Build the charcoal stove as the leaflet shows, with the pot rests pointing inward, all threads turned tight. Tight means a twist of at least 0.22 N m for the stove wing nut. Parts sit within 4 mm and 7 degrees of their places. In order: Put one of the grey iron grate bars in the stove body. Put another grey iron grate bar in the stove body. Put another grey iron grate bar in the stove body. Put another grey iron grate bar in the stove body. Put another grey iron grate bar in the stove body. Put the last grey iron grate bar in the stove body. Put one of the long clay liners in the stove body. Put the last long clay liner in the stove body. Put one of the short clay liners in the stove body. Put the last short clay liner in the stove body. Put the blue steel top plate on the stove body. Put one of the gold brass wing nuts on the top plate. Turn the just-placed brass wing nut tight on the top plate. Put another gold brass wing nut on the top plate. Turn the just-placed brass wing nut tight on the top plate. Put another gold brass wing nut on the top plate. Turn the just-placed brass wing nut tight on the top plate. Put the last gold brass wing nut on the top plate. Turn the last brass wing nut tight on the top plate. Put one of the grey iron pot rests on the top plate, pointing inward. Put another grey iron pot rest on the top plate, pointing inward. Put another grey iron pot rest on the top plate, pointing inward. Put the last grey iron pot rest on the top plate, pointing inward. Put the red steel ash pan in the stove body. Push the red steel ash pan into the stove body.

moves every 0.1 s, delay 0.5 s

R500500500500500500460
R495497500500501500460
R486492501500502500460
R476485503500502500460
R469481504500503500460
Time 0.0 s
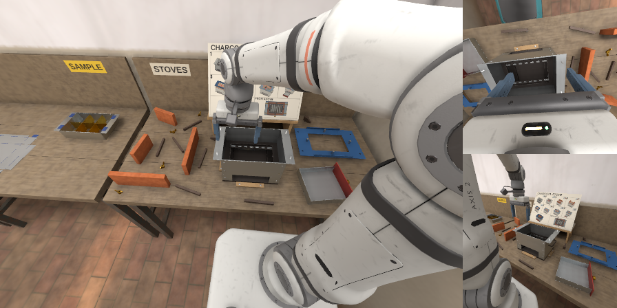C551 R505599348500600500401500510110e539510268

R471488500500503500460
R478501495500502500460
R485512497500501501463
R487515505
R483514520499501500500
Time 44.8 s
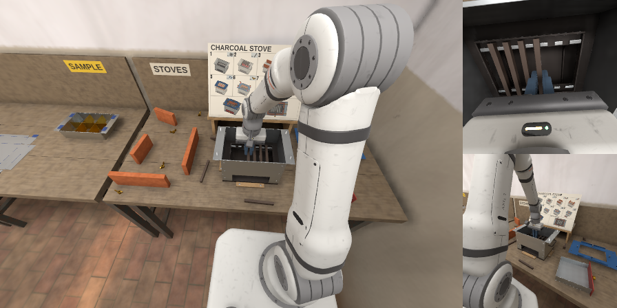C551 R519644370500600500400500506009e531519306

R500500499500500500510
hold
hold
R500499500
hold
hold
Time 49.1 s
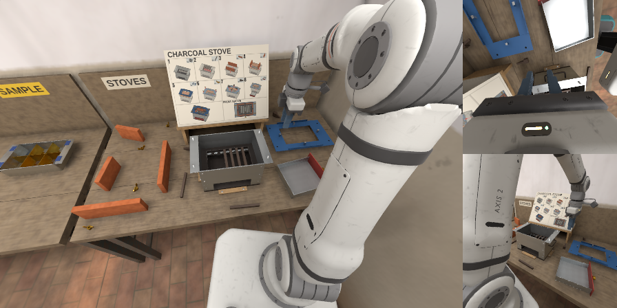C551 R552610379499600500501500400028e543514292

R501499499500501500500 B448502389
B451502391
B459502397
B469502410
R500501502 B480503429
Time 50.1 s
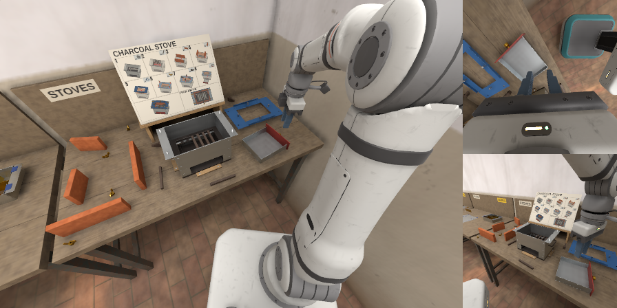C551 R552610379499600500500500400028e544514293

B452503531
R499500501 B449501540
B450501544
B455501544
R500501501 B463500542
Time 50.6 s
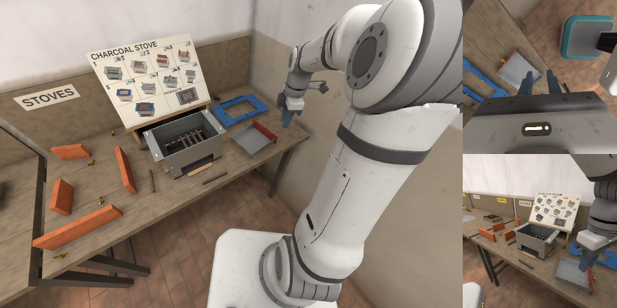C551 R551610379500600500501500400028e543514292

B474500538
B487500531
B497499528
B500499534
B500499548
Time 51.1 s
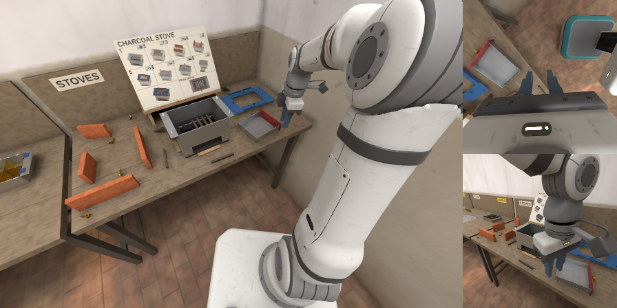C551 R551610379500600500501500400028e543514293

B500499564
R499500500 B500500578
B500501590
R499500500 B500501595
B501503593
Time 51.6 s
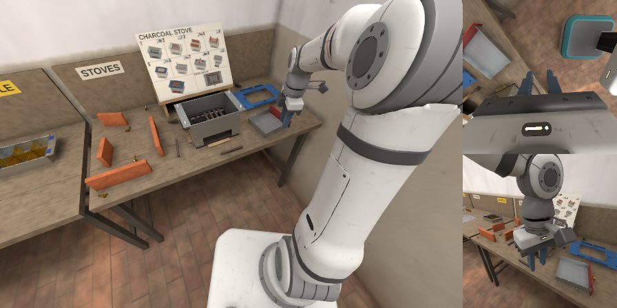C551 R551610379500600500501500400028e542514294

B501504584
B501505570
B500506550
R501500500
hold
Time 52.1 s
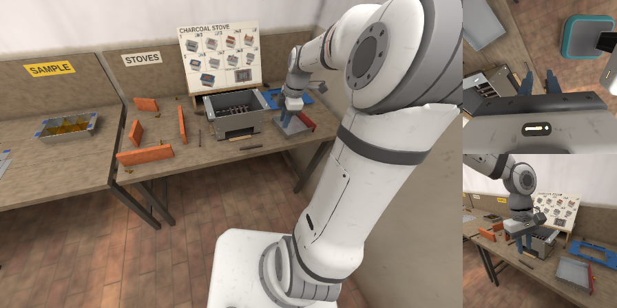C551 R551610379500600500501500400028e542514294

R503499499
hold
hold
R500500500
hold
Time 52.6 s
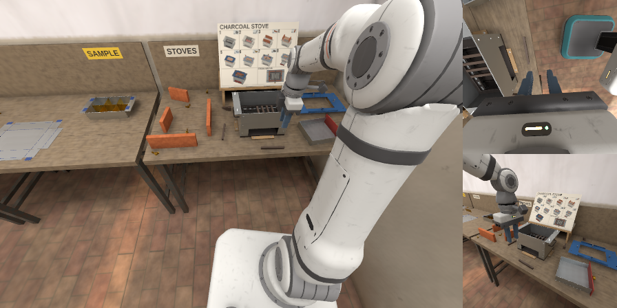C551 R551610379500600500501500400028e543514294

hold
hold
R500508503 B500500500
R499519506
R498532512
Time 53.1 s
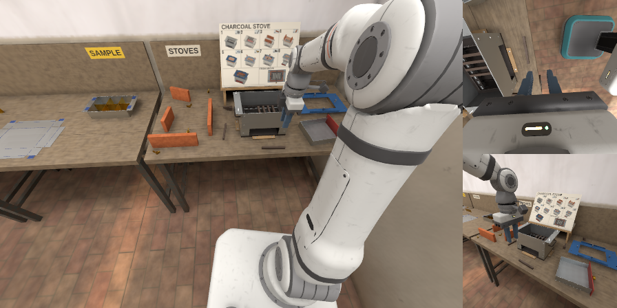C551 R551610379500600500501500400028e543514294

R497541514
R497545516
R496547516
R496547516
R497547516
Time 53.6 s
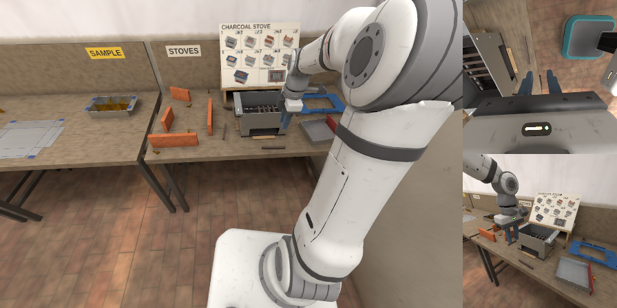C551 R551615381500600500501500400028e543516299

R498544516
R498539515
R498528510
R499517506
R500508502
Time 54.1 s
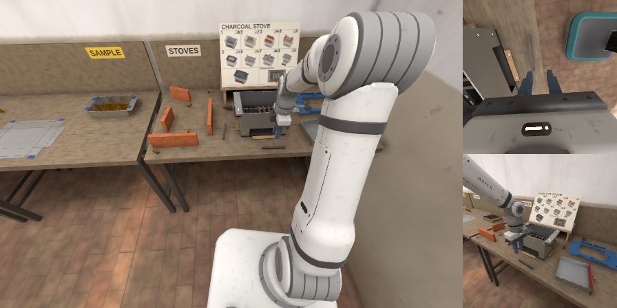C551 R549639389500600500501500400028e544525317

R500504500500499500500
hold
R500500500
hold
hold
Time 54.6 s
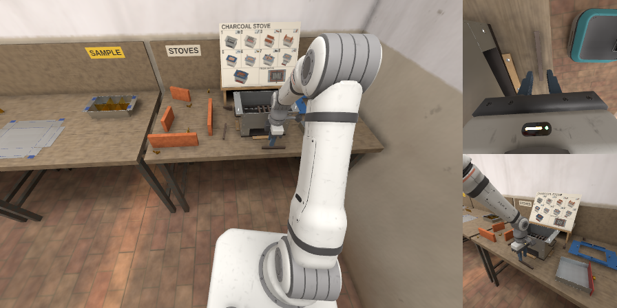C551 R548654394500600500501500400028e544532327

R502506499
R503512498
R503517498500501500500
R501517499
R500514499
R500510500
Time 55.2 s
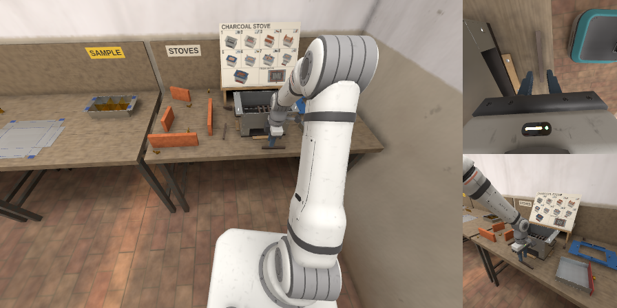C551 R549656395500600500502500400028e544533328

R500506500
R500503500
R500501500
hold
hold
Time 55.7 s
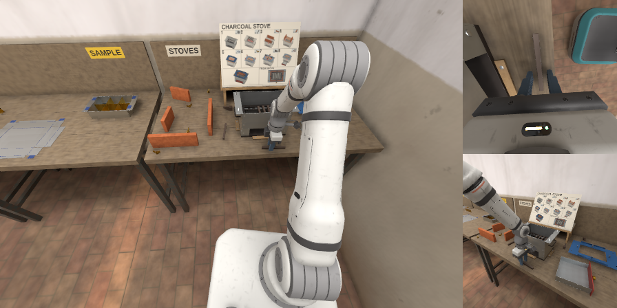C551 R549663394500600500501500400028e545536331

R500500500500500500472
hold
hold
hold
hold
hold
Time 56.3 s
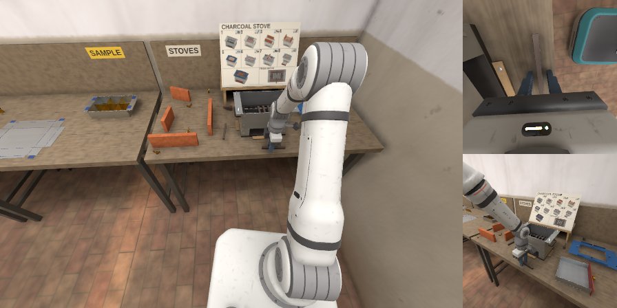C551 R549664394500600500501500400028e545537332

R500498500
R500489500
R500478500
R500463500
R500452500
R499446502500503500500
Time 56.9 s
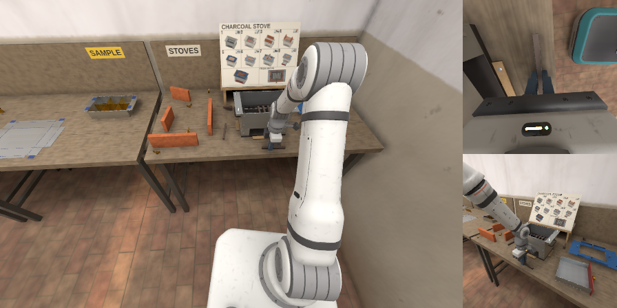C551 R549664394500600500501500400009e545537332

R496447505500507500500
R492449512500514500500
R489452518500520500500
R485457526500528500500
R482463532499534500500
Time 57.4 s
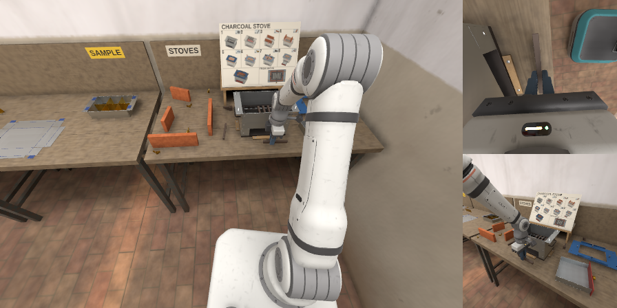C551 R549648394500600500500500400009e544528322

R478473538499539500500
R477483543500542500500
R479492548500543500500
R484499550500542500500
R488507550500540500500
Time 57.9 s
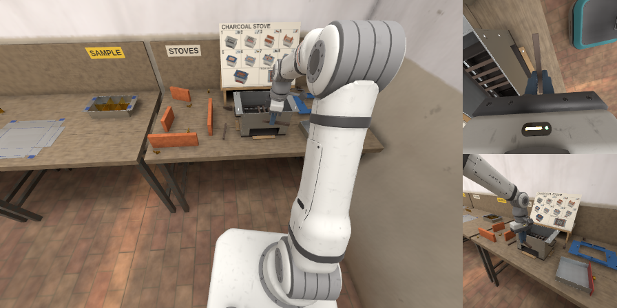C551 R544623403500600501466501406009e541527320

R491513547501537500500
R493524538501530500500
R495533527501521500500
R497538515501512500500
R499537507500506500500
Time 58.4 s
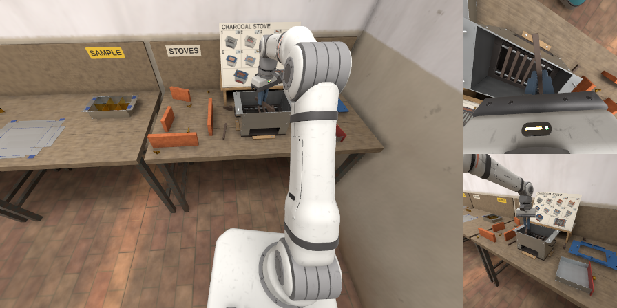C551 R534617426500600499411500454009e537543338

R500529502
R500519500
R500509499
R500504499
R500502500
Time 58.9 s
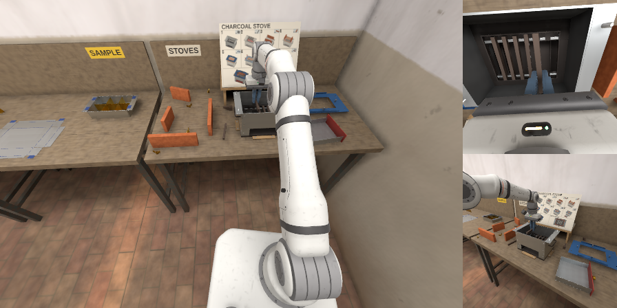C551 R532632441500600500400500493009e535560350

hold
hold
hold
hold
R501503499501501500500
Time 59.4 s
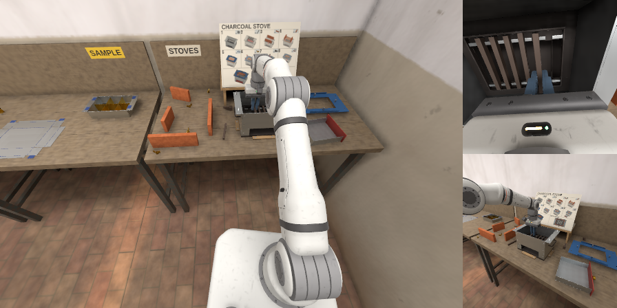C551 R531640442500600499400500493009e535562351

R503507498
R503508498
R502507499
R500505500
R500504499
R500503500
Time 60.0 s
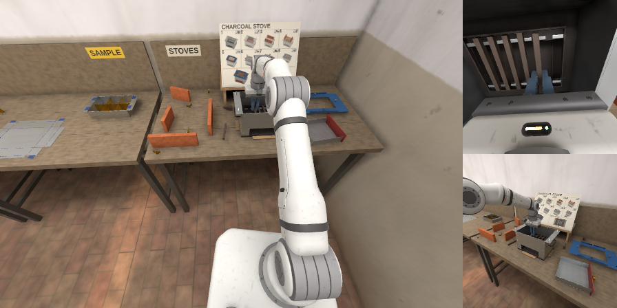C551 R532642442500600500400500494009e535562351

hold
R500500500
hold
hold
R500500499500500500510
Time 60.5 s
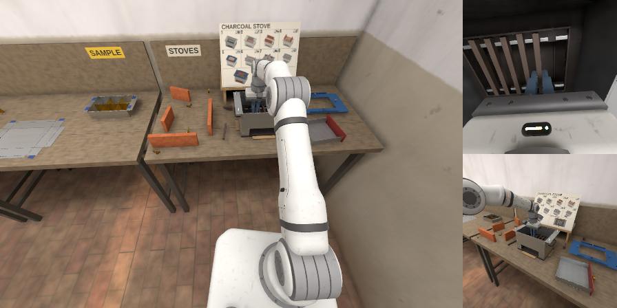C551 R532645441500600500400500494009e536562351

hold
hold
R500499500
hold
hold
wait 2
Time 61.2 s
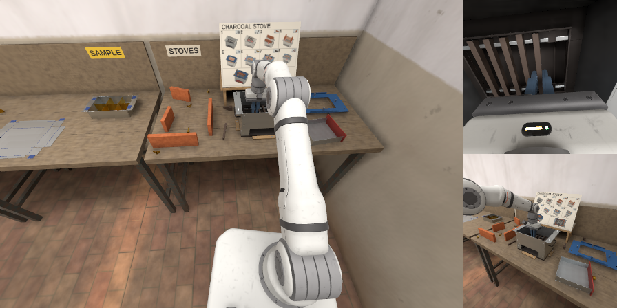C551 R532645441500600500400500494017e536562351

R500489500
R499476499501500500503
R493462495505502500500
R486456491509504500500
R478454485514505500500
R472457482516506500500
R464464479514506500500
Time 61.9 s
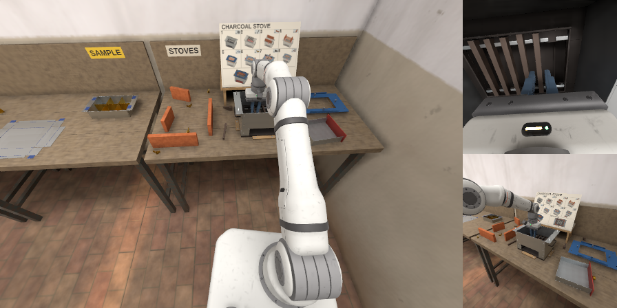C551 R532643441500600500400500494019e536561350

R457473479509504500500
R452485478504502500500
R452495475502501500500
R459508468502501500500
R467520463503501500500
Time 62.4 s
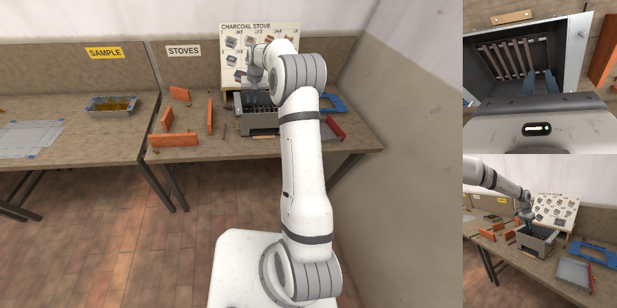C551 R522621435501598521400500502022e531537332

R475531462504501500500
R480538468504501500500
R486546481503501500500
R491552495502501500500
R496554507
